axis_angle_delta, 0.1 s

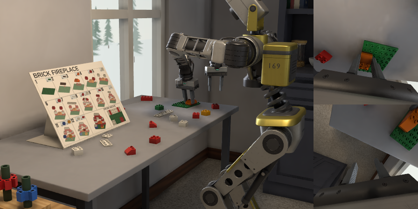R 340 -350 71, 0 0 -100, 80 60 0, 50. L 413 -171 30, -4 -25 -97, 99 -15 0, 31. Base. Camera -439 1731 479, 47 -86 -22, -88 -48 0

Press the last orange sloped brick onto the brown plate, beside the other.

right position: 0.0 0.0 0.0
left position: 0.0 0.1 -0.1; rotation: 1.00 -0.06 -0.02 0.2; gripper: 0.0
base: 0.0 0.0 0.0
